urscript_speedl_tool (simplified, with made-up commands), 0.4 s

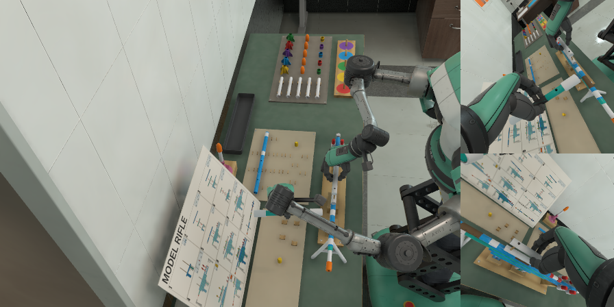R 209 1188 937, -1 100 0, -98 -1 21, 12, tips 15 32 124, 23 58 125, 6 58 125, -9 41 57, -21 41 52. L 39 1111 764, 0 100 -1, -8 -1 -100, 11, tips 15 -31 124, 23 -58 125, 6 -57 126, -9 -40 61, -20 -38 57. Base. Camera 2188, -9 74 67, 99 12 0

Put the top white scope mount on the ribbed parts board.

right: speedl(in_tool([0.000, 0.000, -0.027, 0.02, -0.01, 0.00]), a=5)
right: rq_move(255)
right: set_thumb([0.000, 0.000, 0.000])
right: set_index([0.000, 0.000, 0.000])
right: set_middle([0.000, 0.000, 0.000])
right: set_ring([-0.002, 0.002, -0.002])
right: set_little([0.000, 0.000, 0.000])
left: speedl(in_tool([0.000, 0.000, 0.000, 0.00, 0.00, 0.00]), a=5)
left: rq_move(255)
left: set_thumb([0.000, 0.000, 0.000])
left: set_index([0.000, 0.000, 0.000])
left: set_middle([0.000, 0.000, 0.000])
left: set_ring([0.000, 0.000, 0.000])
left: set_little([0.000, 0.000, 0.000])
set_base([0.000, 0.000, 0.000])
